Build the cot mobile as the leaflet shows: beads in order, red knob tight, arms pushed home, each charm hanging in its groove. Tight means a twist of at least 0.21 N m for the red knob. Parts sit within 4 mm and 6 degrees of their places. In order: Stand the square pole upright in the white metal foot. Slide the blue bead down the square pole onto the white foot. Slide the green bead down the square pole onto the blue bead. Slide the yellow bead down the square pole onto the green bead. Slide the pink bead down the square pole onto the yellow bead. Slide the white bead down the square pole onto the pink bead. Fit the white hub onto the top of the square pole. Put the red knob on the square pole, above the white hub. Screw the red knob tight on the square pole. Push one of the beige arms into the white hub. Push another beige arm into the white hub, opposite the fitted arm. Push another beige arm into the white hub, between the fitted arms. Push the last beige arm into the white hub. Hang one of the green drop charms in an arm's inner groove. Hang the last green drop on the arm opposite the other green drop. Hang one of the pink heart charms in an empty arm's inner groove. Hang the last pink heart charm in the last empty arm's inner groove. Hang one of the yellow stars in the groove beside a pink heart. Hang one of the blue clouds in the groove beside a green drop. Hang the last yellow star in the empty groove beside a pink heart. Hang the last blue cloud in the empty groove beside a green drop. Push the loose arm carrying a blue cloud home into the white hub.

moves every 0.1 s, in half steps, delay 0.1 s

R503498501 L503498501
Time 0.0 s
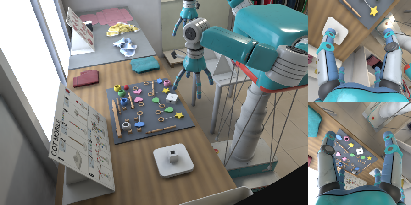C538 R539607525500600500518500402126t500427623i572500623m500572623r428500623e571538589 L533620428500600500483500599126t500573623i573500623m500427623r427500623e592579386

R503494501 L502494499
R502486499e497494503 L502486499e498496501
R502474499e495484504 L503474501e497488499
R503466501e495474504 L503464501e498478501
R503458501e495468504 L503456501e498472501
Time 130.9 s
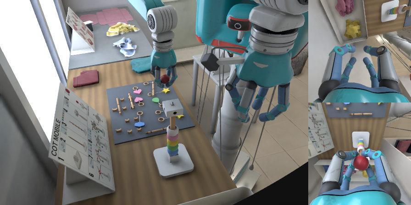C538 R506605411500600500590500456014t500486623i514500622m500514623r487500622e478535477 L545567328500600500426500568030t500522623i522500623m500478623r478500623e607530361

R476552565500434500500
R480566560502434499500i499500500m500499500
R482576553503434501500e481536532
R483582548500434500500e486538526
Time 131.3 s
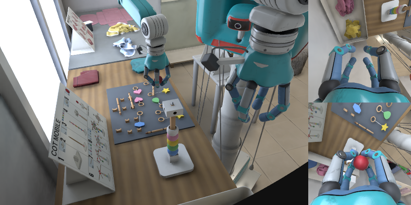C538 R500616425501600500600500505015t500486623i514500622m500514623r487500622e470540488 L545567328500600500426500568030t500522623i522500623m500478623r478500623e607530361

R483584548500434500500e486542528
R483586548500434500500e489540525
R483586550500434500500
R483582548500434500500
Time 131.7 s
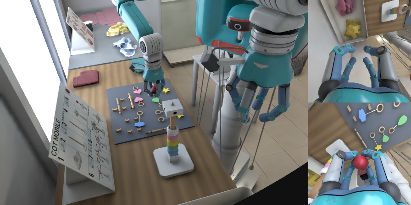C538 R496636436500600500585500553014t500486623i513500623m500514623r487500622e467549494 L545567328500600500426500568030t500522623i522500623m500478623r478500623e607531361

R485584548500434500500
R482586546500434500500
R482584546500434500500
R484584546500436500500
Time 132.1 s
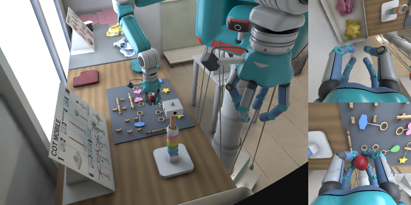C538 R492655446501600500549499587014t500486623i513500623m500514623r487500622e466559499 L545567328500600500426500568030t500522623i522500623m500478623r478500623e607530362

R485582543498440501500e505538509
R488580538498448501500r499500500e509538501
R490572531500458500500
R494558521500472500500
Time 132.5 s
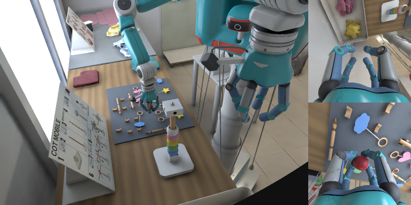C538 R488674455500600500506500600014t500486623i513500623m500514623r487500622e468567501 L545567328500600500426500568030t500522623i522500623m500478623r478500623e607530361

R497540510500486500500
R499518504
hold
R501496502498500501500
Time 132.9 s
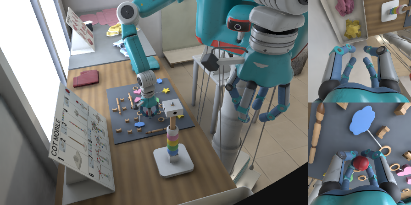C538 R488684458501600500492500600014t500486623i513500623m500514623r486500622e470574500 L545567328500600500426500568030t500522623i522500623m500478623r478500623e607530361

hold
hold
R502502499
R500508500
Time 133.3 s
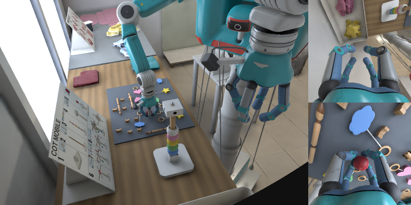C538 R488684458501600500492500600014t500486623i513500623m500514623r486500622e470574501 L545567328500600500426500568030t500522623i522500623m500478623r478500623e607530361

R500510500
R500508500
hold
R503498501
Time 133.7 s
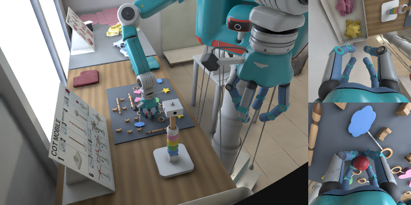C538 R487686457501600500492500600014t500486623i513500623m500514623r486500622e470576500 L545567328500600500426500568030t500522623i522500623m500478623r478500623e607530361

hold
hold
Rt500498500i501500500m500501500r499500500
Rt500493501i507500501m500507501r494500501
Rt500488501i512500501m500512501r488500501
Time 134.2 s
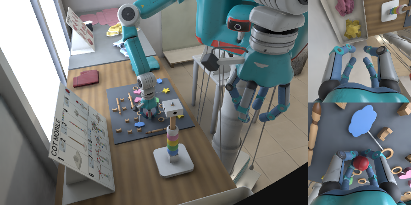C538 R487686457501600500492500600015t500486623i514500623m500514623r486500622e470576500 L545567328500600500426500568030t500522623i522500623m500478623r478500623e607530361

Rt500488501i513500501m500513501r488500501
Rt500489500i512500500m500512500r491500500
Rt500492500i509500500m500510500
Rt500496500i507500500
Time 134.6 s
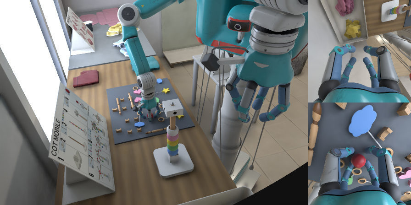C538 R487686457501600500492500600041t500472623i527500623m500526623r474500623e470576500 L545567328500600500426500568030t500522623i522500623m500478623r478500623e607530361

Rt500501500i502500500m500503500
Rt500501500i499500500m500499500r501500500
Rt500505498i492500498m500492498r506500498
Rt500508497i487500496m500487496r511500496
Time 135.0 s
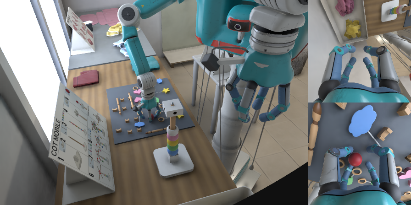C538 R487686457501600500492500600045t500471623i529500623m500530623r473500623e470576500 L545567328500600500426500568030t500522623i522500623m500478623r478500623e607530361

Rm500488496
Rt500501500i498500500m500498500r501500500
Ri503500502m500503502r496500502
Ri505500502m500505502r494500502
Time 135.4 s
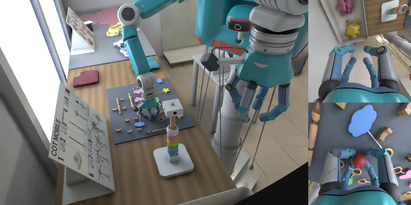C538 R487686457501600500492500600029t500477621i520500620m500520620r481500620e470576500 L545567328500600500426500568030t500522623i522500623m500478623r478500623e607530361

Rt500496502i507500502m500507502r492500502
hold
hold
hold
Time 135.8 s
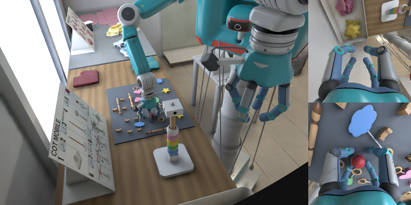C538 R487686457501600500492500600039t500474623i526500623m500526623r473500623e470576500 L545567328500600500426500568030t500522623i522500623m500478623r478500623e607530361

Rt500498500
Rt500496500i503500500m500503500r497500500
R504498501t500495500
R511498501t500497500
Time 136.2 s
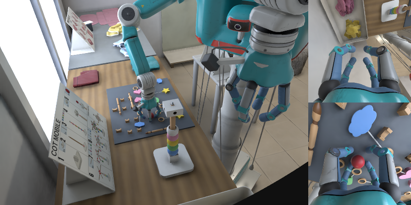C538 R487686457501600500492500600044t500471623i528500623m500528623r471500623e470576500 L545567328500600500426500568030t500522623i522500623m500478623r478500623e607530361

R513498502t500499500
R514498504t500501500
R511494502i501500500
R509490501500502500500
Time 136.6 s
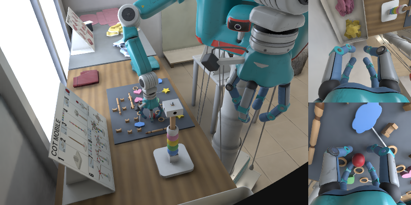C538 R490686458501600500492500600047t500469623i530500623m500530623r470500623e471576500 L545567328500600500426500568030t500522623i522500623m500478623r478500623e607530361

hold
hold
hold
Rt500507500i493500500m500493500r507500500
Rt500512500i489500500m500489500r511500500
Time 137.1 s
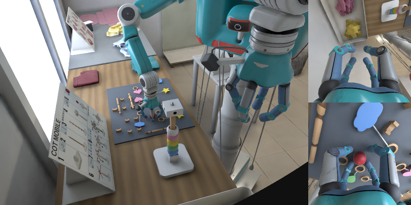C538 R491685458501600500493500600046t500470623i531500623m500530623r470500623e470576500 L545567328500600500426500568030t500522623i522500623m500478623r478500623e607530361

Rt500512500i489500500m500489500r511500500
Ri488500500m500489500r511500500
Rt500505500i495500500m500495500r505500500
Rt500501500i499500500m500498500r501500500
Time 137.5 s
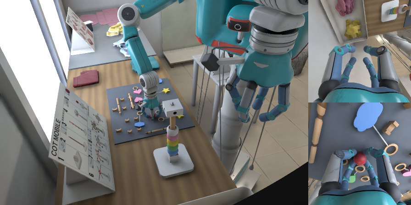C538 R491685458501600500493500600026t500481624i520500624m500520624r480500624e470576500 L545567328500600500426500568030t500522623i522500623m500478623r478500623e607530361

Rt500505498i495500497m500493497r506500497
Rt500508496i489500495m500488494r511500495
Rt500509495i488500494m500486493r513500494
Rm500487494
hold
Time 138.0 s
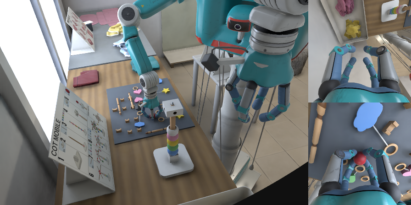C538 R491685458501600500493500600024t500482623i519500623m500520623r481500623e470576500 L545567328500600500426500568030t500522623i522500623m500478623r478500623e607530361

hold
hold
hold
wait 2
R503476501500498500500t500510495i488500494m500486493r514500493
